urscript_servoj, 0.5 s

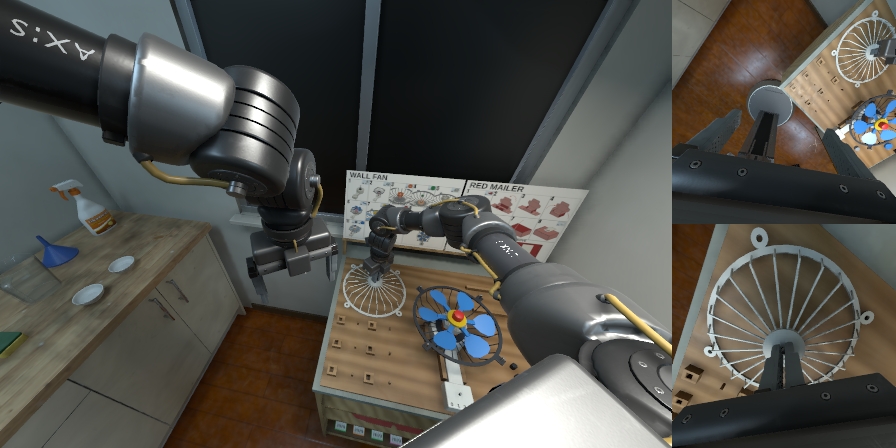R joints 76 35 -109 63 -61 1 108, 578 -377 926, 0 0 -100, 22 -98 0, 5. L joints 139 -10 -113 106 -44 37 -148, 382 -61 1302, 0 0 -100, 0 -100 0, 110. Torso joints 930. Base. Head -22 39. Camera 130 -32 1637, 72 -29 -63, -37 -93 0
servoj([1.3214, 0.6024, -1.8986, 1.1026, -1.0619, 0.0172, 1.8899]) # right
rq_move(243) # right
servoj([2.4260, -0.1702, -1.9702, 1.8575, -0.7734, 0.6535, -2.5853]) # left
rq_move(0) # left
set_torso([0.930])
set_base([0.000, 0.000, 0.0000])
set_head([-0.3806, 0.6800])

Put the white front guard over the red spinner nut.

servoj([1.4975, 0.6840, -1.8679, 1.3043, -1.2245, 0.0305, 2.0294]) # right
rq_move(255) # right
servoj([2.4286, -0.1691, -1.9689, 1.8568, -0.7740, 0.6568, -2.5857]) # left
set_torso([0.929])
set_base([0.000, 0.000, -0.0003])
